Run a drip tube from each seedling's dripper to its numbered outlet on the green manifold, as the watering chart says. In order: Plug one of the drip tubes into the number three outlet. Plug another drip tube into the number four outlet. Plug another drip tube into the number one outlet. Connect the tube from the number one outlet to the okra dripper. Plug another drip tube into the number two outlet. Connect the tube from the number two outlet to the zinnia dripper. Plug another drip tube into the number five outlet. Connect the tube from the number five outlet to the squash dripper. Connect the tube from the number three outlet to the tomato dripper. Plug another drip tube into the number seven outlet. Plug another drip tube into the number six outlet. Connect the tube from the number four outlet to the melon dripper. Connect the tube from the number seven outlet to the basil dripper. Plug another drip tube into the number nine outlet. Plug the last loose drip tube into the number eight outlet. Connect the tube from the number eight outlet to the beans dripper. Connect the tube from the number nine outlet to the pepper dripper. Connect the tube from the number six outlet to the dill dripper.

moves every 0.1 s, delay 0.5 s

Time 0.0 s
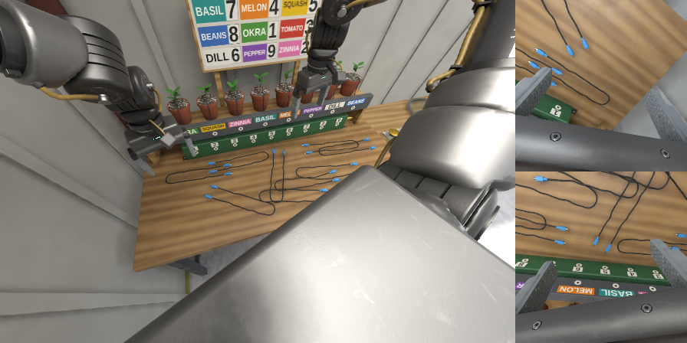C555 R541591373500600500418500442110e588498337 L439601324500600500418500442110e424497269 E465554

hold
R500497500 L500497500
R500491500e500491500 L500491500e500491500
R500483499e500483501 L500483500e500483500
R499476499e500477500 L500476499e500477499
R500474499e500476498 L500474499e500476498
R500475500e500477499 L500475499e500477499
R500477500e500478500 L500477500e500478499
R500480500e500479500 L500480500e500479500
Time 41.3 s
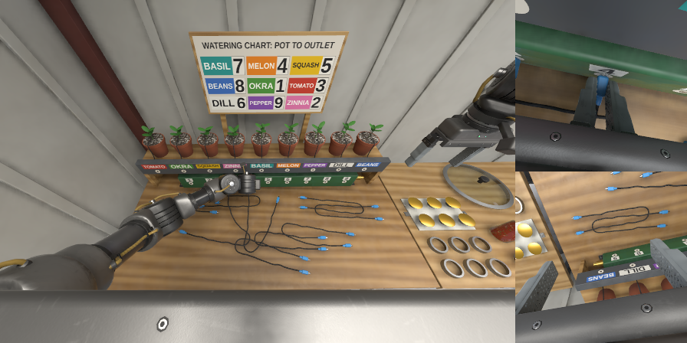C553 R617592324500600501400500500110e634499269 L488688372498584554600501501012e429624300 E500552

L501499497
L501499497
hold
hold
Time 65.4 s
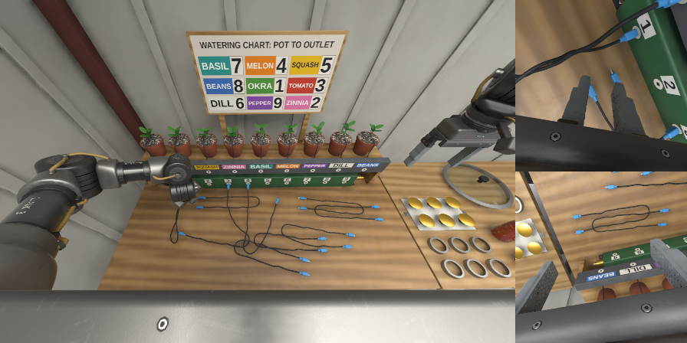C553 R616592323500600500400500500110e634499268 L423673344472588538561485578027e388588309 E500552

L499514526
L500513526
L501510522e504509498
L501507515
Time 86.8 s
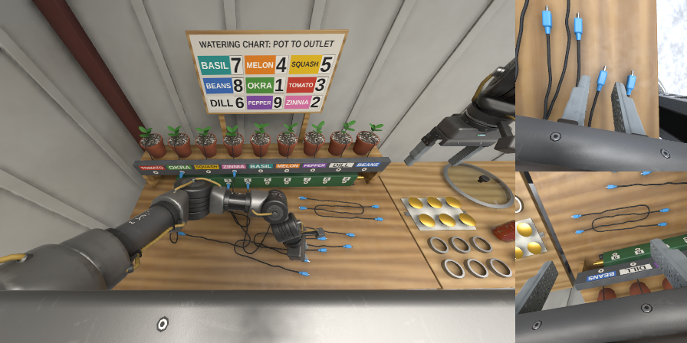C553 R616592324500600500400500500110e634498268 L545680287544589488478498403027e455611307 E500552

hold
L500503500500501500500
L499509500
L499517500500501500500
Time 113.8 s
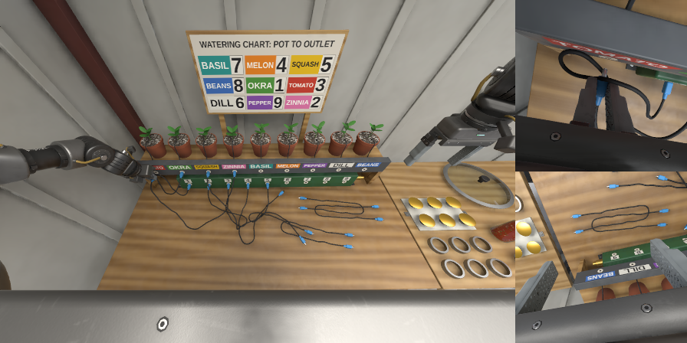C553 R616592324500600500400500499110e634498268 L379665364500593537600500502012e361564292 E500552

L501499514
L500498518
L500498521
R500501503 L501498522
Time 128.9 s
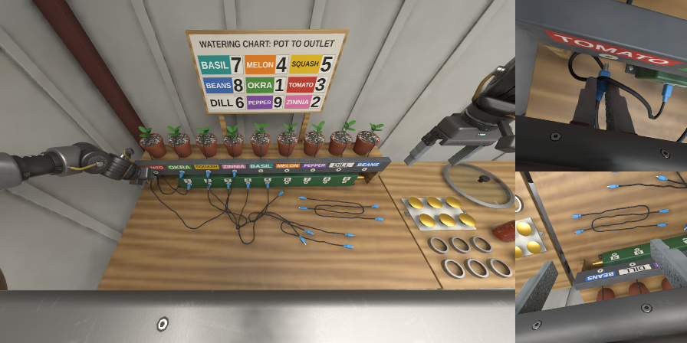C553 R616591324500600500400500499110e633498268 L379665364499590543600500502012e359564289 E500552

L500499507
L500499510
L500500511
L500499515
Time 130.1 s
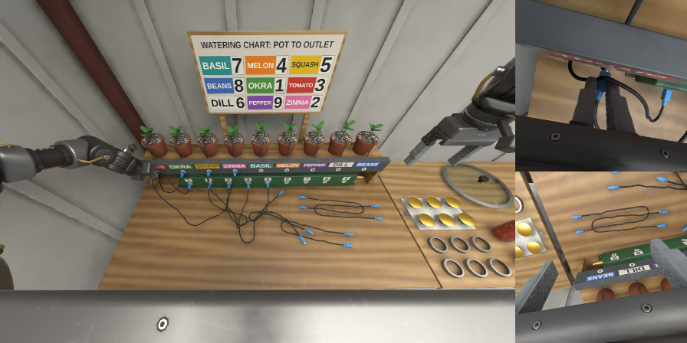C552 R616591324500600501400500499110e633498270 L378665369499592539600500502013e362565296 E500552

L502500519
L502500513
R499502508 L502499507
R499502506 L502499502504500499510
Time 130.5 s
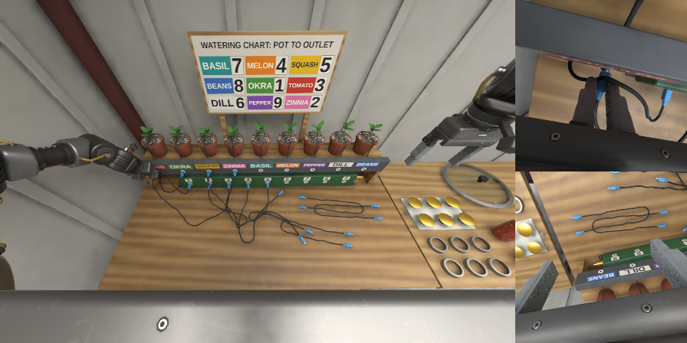C552 R616591324500600501400500499110e633499270 L378665370499592538600500502013e363565297 E500552

L503499502503500499509
R500500501 L502499502
L503499501
R500501501 L501500499
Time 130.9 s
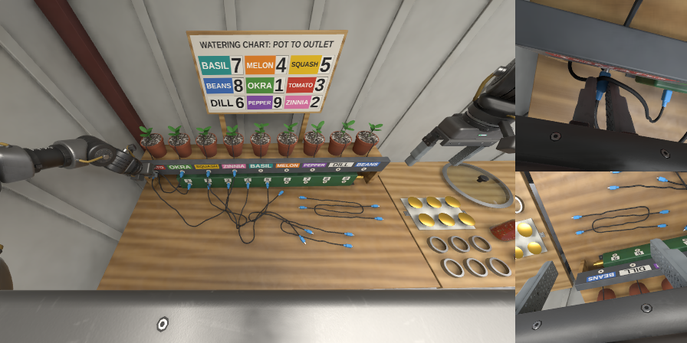C553 R616591324500600500400500499110e634498269 L378665368499592539600501502013e362565295 E500552

L500501498501500500500
L499502497
L500502497
R501500499 L501502497
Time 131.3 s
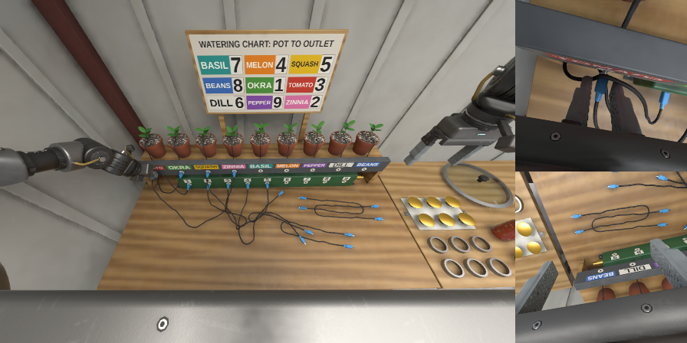C553 R616591324500600500400500499110e633498268 L378664367499591542600500503022e360564291 E500552

R502500499
hold
hold
hold
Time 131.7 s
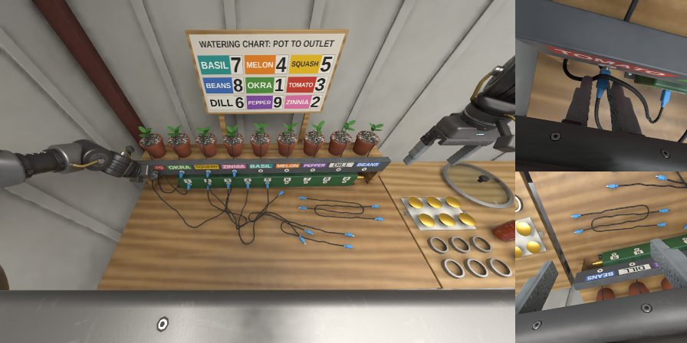C553 R616592324500600500400500499110e633498268 L378665366499590543600500503022e360564290 E500552

L501501498500501500496
L501501496
L501502495
L502504495
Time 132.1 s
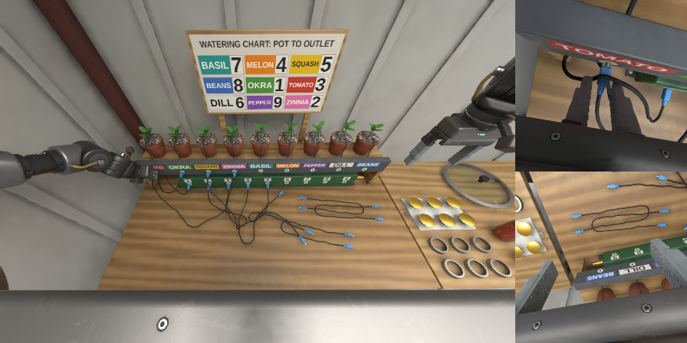C553 R616592324500600500400500499110e633498268 L378665365499590543600500503022e359565290 E500552

L502506497
L501507499
R500500500 L500505502
L500502504
L500500507
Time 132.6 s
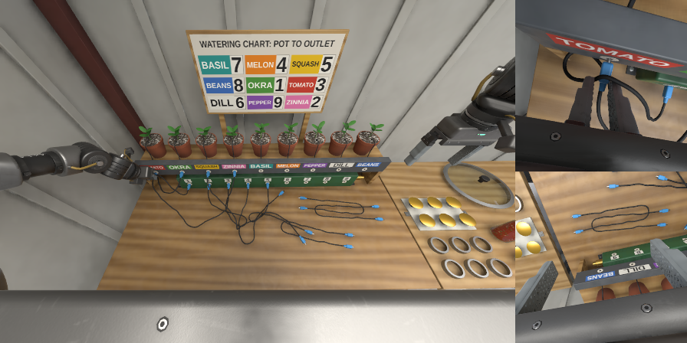C553 R616591324500600500400500499110e634498268 L378665364499590543600500502018e359565289 E500552

L500500509
L500500511
L500500512
hold
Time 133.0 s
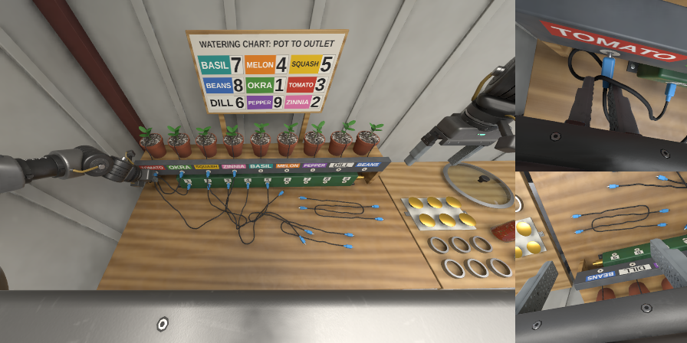C553 R616592324500600500400500499110e633498268 L379668363499590543600500502018e359566289 E500552

L500500512
R500501503
hold
L501500512502499500510
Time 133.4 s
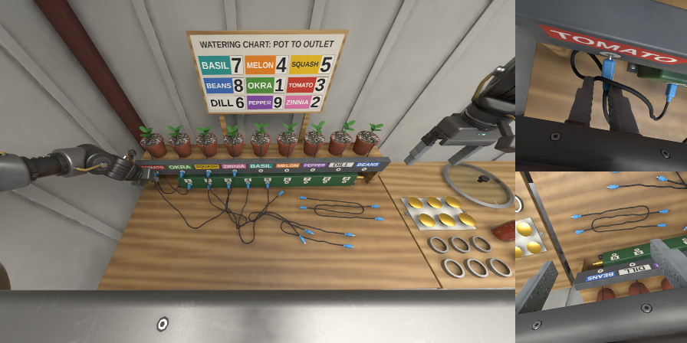C553 R616591324500600500400500499110e633498269 L379668365499591542600500501018e360567291 E500552

L501500509
R499501505 L500500505e499497499
R499501504 L502499499
L501498489
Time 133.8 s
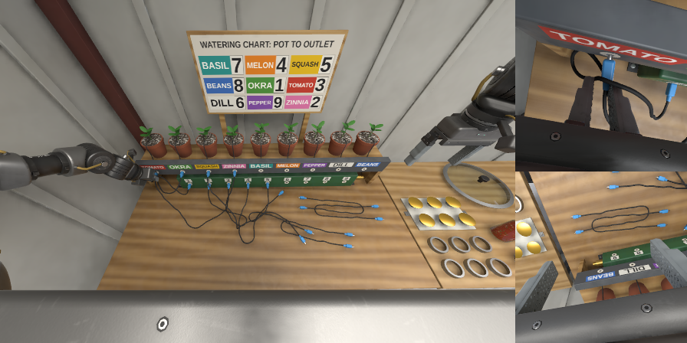C553 R616591324500600500400500499110e633498269 L379668365499591541600500501018e360566292 E500552

L501492486500500500500
L499487487499500500500
R499499499 L499485492498500500500
L499485499498500500500
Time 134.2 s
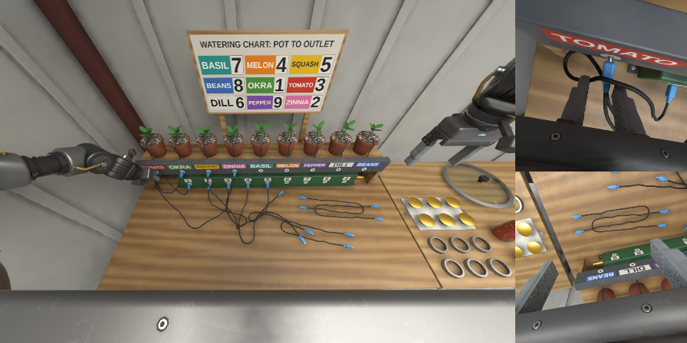C553 R616591324500600500400500499110e634498268 L379668365499591542600500502028e360566291 E500552

L501488505498500500500
R501501501 L502491510
L501495513499500500500
L500497515
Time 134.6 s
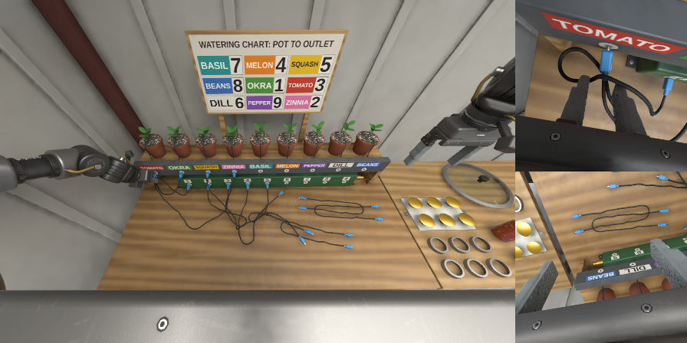C553 R616592324500600500400500499110e633498268 L379665360499591542600500502028e357564287 E500552

L499499513
L500500510
L500500506
hold
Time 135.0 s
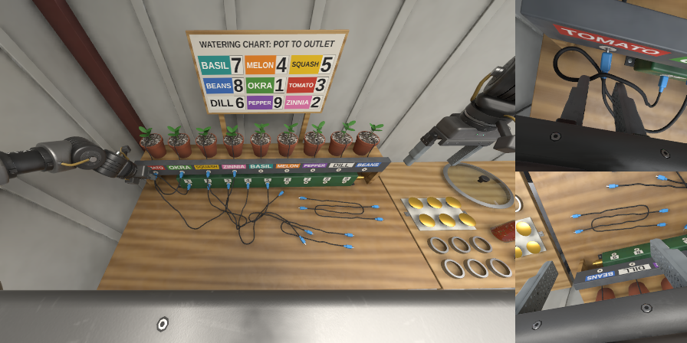C553 R616592324500600500400500499110e633498268 L379660361499592540600500502028e357561287 E500552

hold
hold
L499500495498500500500
L499500490496500500500
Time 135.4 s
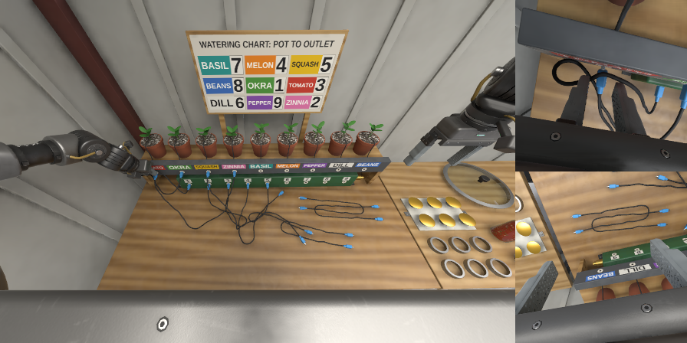C553 R616592324500600500400500499110e633498268 L379660367499592539600500502028e360561291 E500552

L500501481492500500500
L501500473488500499500
L501498468486500499500
L501496466485500500500e502489504
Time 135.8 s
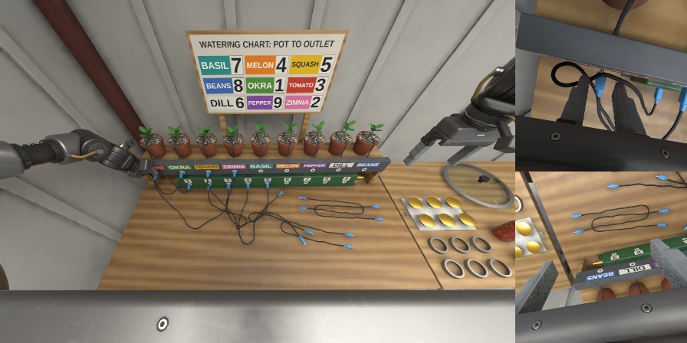C553 R616592324500600500400500499110e633498268 L379659367499592539600500502028e361561292 E500552

L501491467485500500500
L501487470486500500500
L500487477490500500500
L500486485493500500500
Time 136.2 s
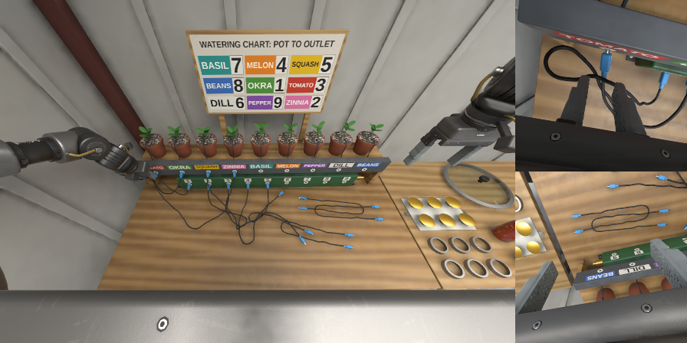C553 R616592324500600500400500499110e634498268 L379660360500596528600500502028e360560291 E500552

R500499499 L500489493
L501493498
L500497500
hold
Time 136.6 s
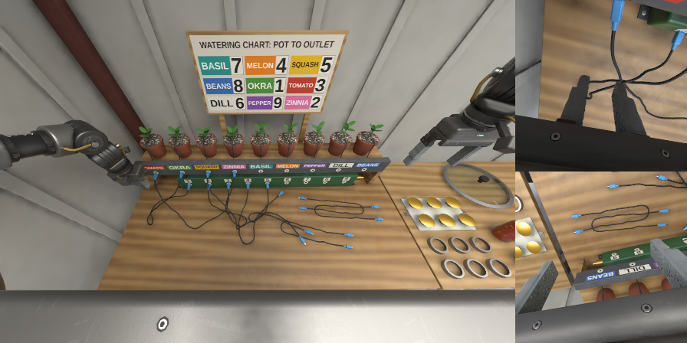C553 R616592324500600500400500499110e633498268 L379657346500600508600500502028e360555292 E500552

hold
hold
L500500504502500500500
L500499510506500500500
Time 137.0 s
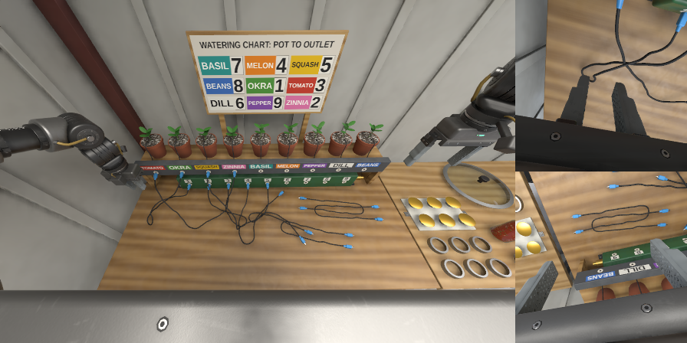C553 R616592324500600500400500499110e634498268 L379652342500600502600500502028e360552291 E500552

L500499519511500500500
L499500527515500500500
L499502531517500500500
L499503533519500500500
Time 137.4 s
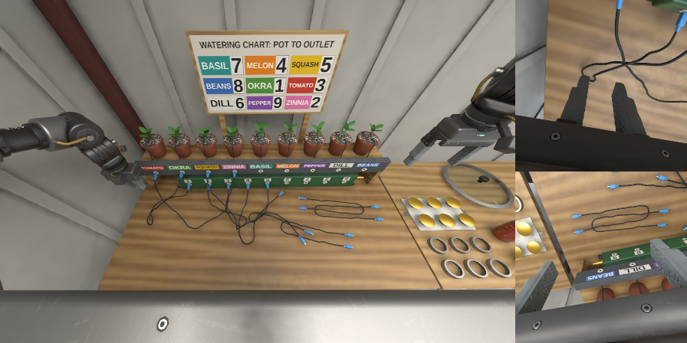C553 R616592324500600500400500499110e634498268 L379652342500600502600500502028e360552291 E500552

L499507533519500500500
L500511530517500500500
L500515523513500501500
L500517515509500501500e503513503
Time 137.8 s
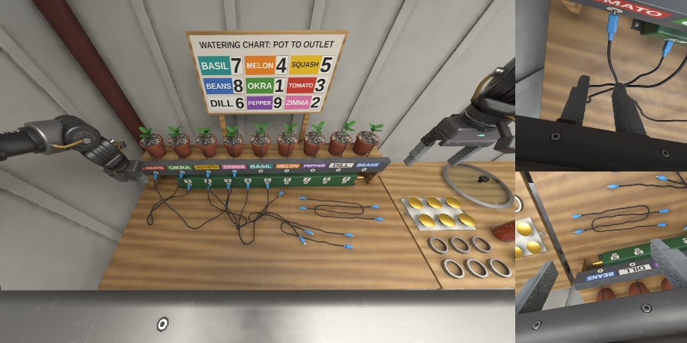C553 R616592324500600500400500499110e634498268 L379652352500598520600500502028e358554289 E500552

L500518508505500500500e503510503
L500518502e503509503
L500517500
L501515499
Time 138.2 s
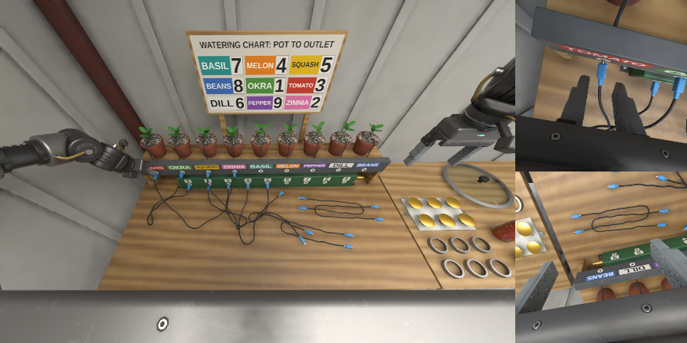C553 R616592324500600500400500499110e634498268 L379655365499590543600500502028e357559287 E500552

L500510500
L500507500
hold
hold
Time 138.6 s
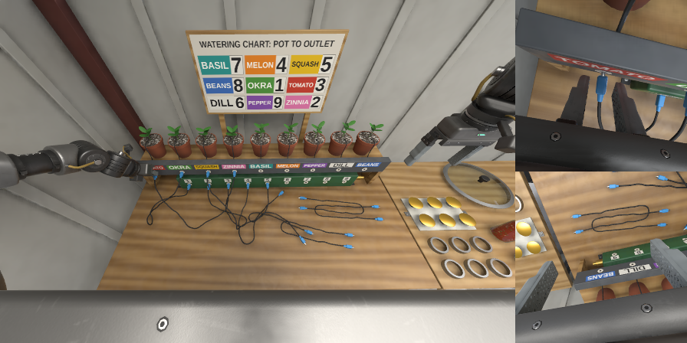C553 R616592324500600500400500499110e633498268 L379663368499588548600500502028e358563288 E500552

L500499499500500500472
hold
L500500500
hold
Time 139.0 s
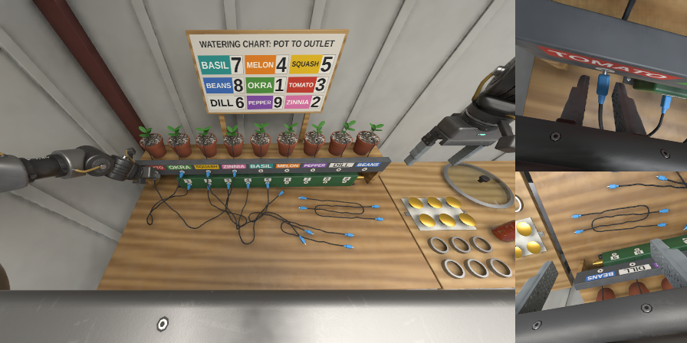C553 R616591324500600500400500499110e634498268 L379667368499588548600500502028e359566289 E500552

hold
hold
hold
hold
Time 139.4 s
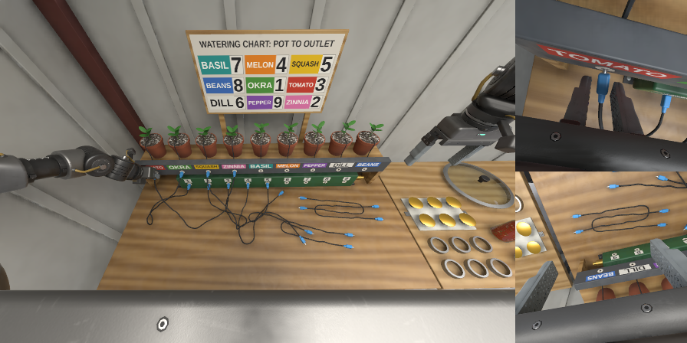C553 R616591324500600500400500499110e633498268 L379667367499588548600500502024e359566289 E500552

L500500500496500500500
L500499500493500500500
L500499501491500500500
L500499503491500500500
L500499506
L500500510499500500500
L500500513
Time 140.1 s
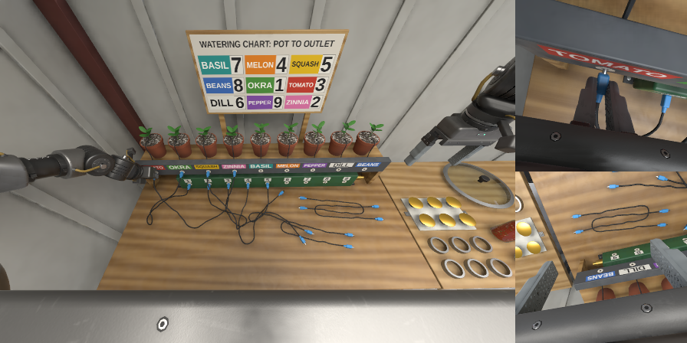C553 R616591324500600500400500499110e634498268 L379667368499589546600500502012e360566290 E500552

L499500517
L500501521
R500502505 L500501524
L500501525
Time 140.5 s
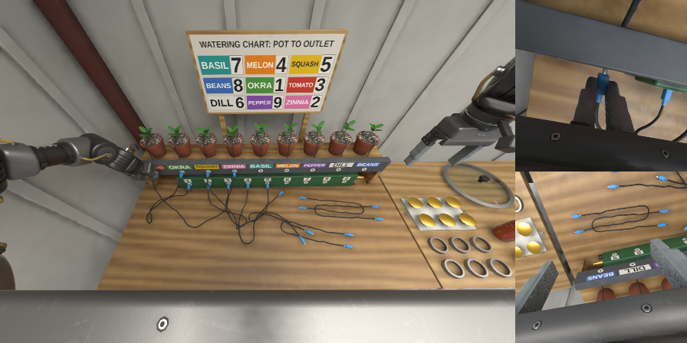C553 R616591324500600500400500499110e633498268 L379666368499594535600500502012e364564296 E500552

R499502507 L500501525
L500501525
hold
hold
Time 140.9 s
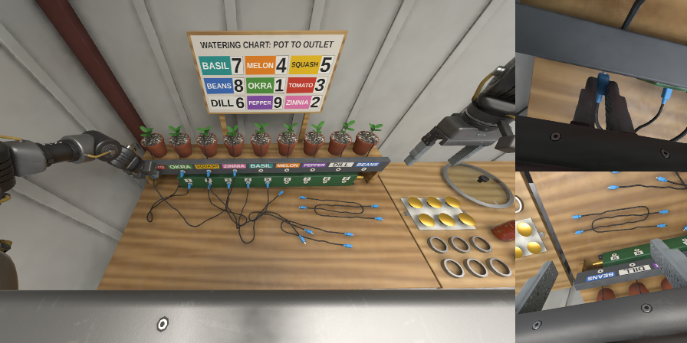C553 R616591324500600500400500499110e633498270 L379666369500594533600500502012e366565299 E500552

hold
L500501526
R498502508 L500501527
L499501528
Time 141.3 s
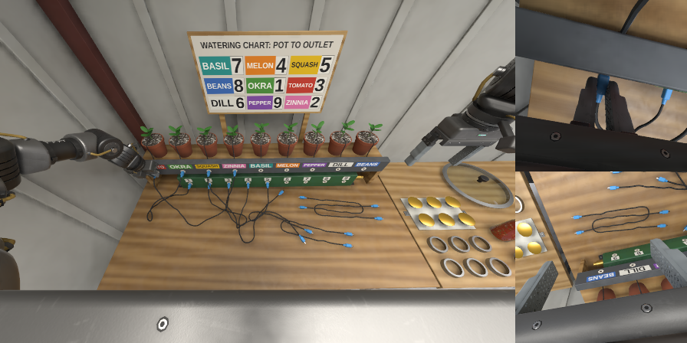C552 R616591324500600501400500499110e633499270 L379666371499595531600500502012e367565301 E500552

L499501530
hold
hold
hold
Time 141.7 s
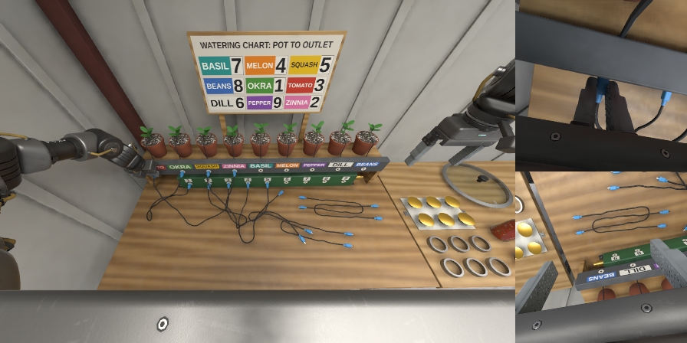C552 R616591324500600501400500499110e633499270 L378666371499595531600500502012e367565302 E500552

L499501522
L500501514
R498502508 L500500506
L500500500
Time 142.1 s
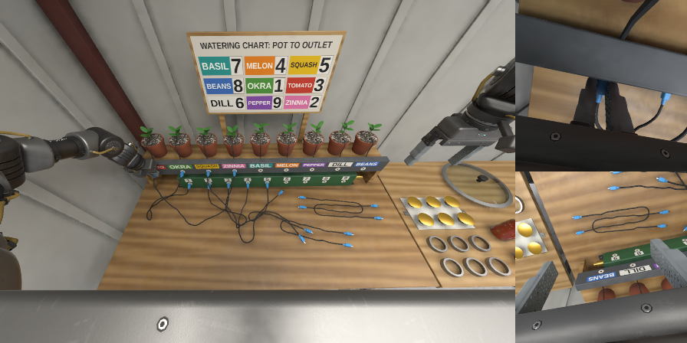C552 R616591324500600501400500499110e633499271 L378666372500595530600500502012e368565303 E500552

L501500499
R500500500 L501500499
R500500500 L500500499
hold
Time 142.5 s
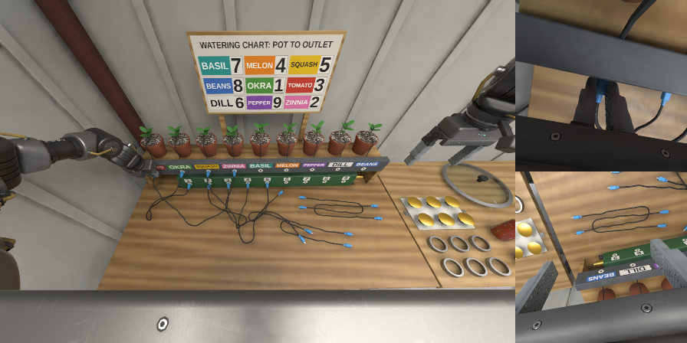C553 R616591324500600500400500499110e633498269 L378666370499595531600500502012e366565300 E500552

L500500499500500500500 B500500500
hold
hold
hold
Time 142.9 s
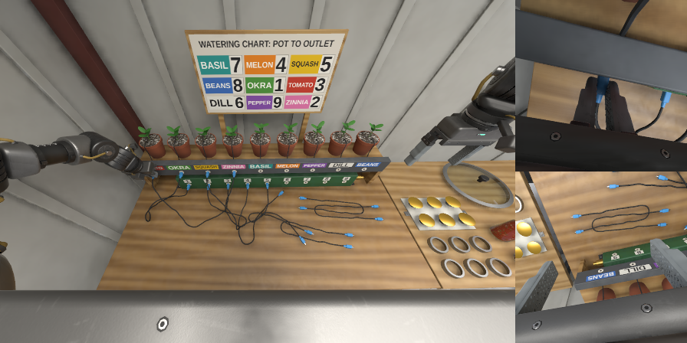C553 R616591324500600500400500499110e634498268 L378666368499594534600500502012e364564295 E500552

hold
hold
hold
hold
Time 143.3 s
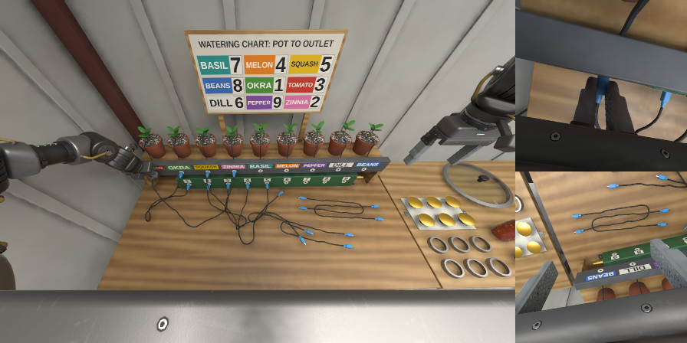C553 R616591324500600500400500499110e633498268 L378666368499594534600500502012e364564295 E500552

L500500500500500500515
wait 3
L500499500
L500497495501500500500
L500493487502500500500
L501489476501499500500
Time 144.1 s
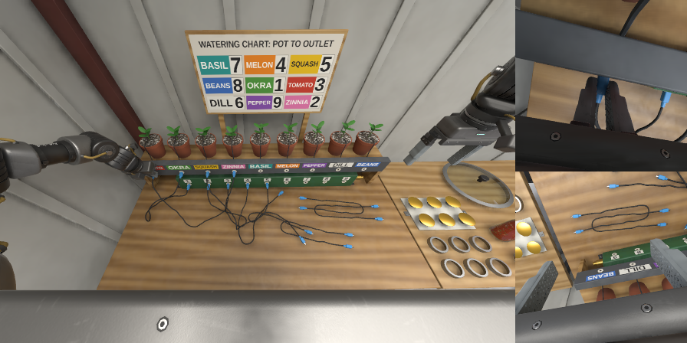C553 R616592324500600500400500499110e633498268 L378666368499594534600500502012e364564296 E500552

L502485467499497500500
L508488458497489499500
L515495450494480499500
L521504448491472498500e501499501
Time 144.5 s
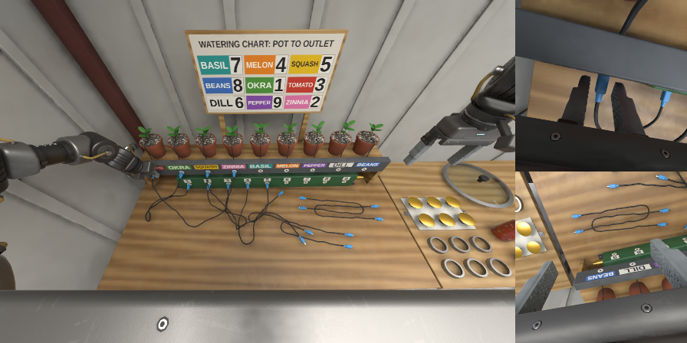C553 R616592324500600500400500499110e633498268 L378665367499594535600500502027e363564294 E500552

L525512451490467497500e507503511
L527516453490464495500e511509514
L527517455490464494500e509511512
L522514463492471495500e508509510
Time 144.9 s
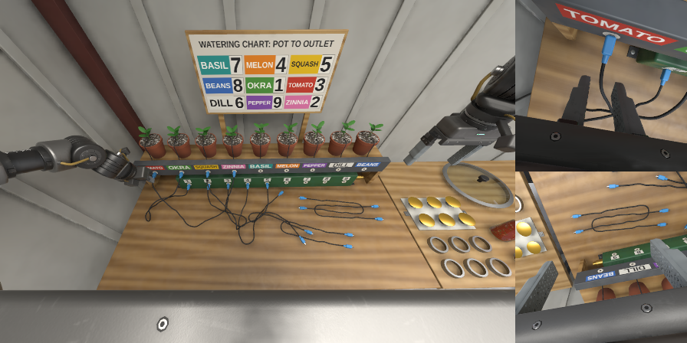C553 R616591324500600500400500499110e633498268 L380660354497594534600500510027e356561286 E500552

L516510473495479496500
L509506485497488497500
L503503494
L501500499
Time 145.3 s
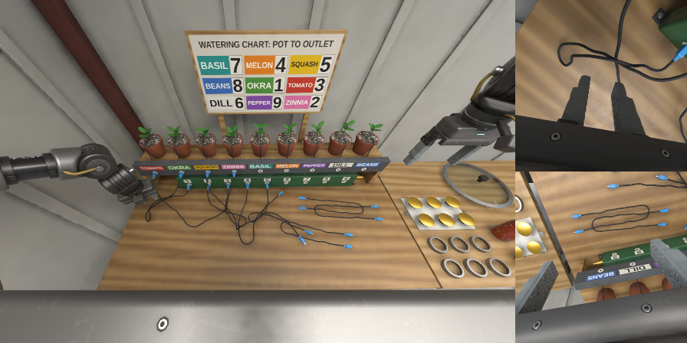C553 R616592324500600500400500499110e633498268 L390664332490598518585499553027e357562287 E500552

hold
L500500500
hold
hold
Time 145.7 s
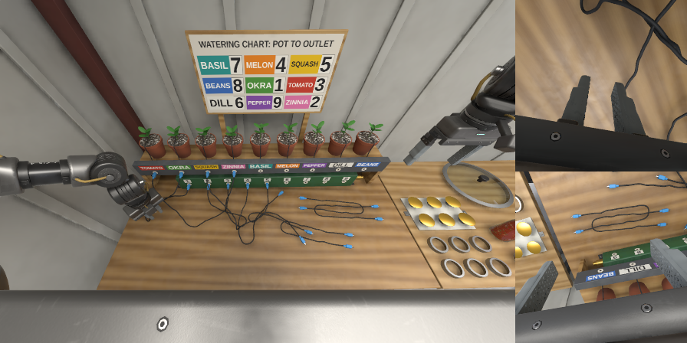C553 R616591324500600500400500499110e633498268 L397669320492599507563500578027e359565290 E500552

R502500499
R507501498501501500500
R514503497503502501500
R520505494504502501500
R526508491504502501500
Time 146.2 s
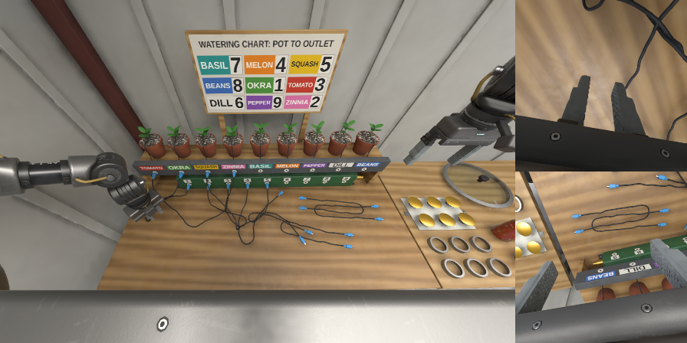C553 R616592324500600500400500499110e633498268 L397669320492599507563500578027e359565290 E500552

R529512489504503502500
R531517487505503503500
R530523485505502503500
R528530483505501503500
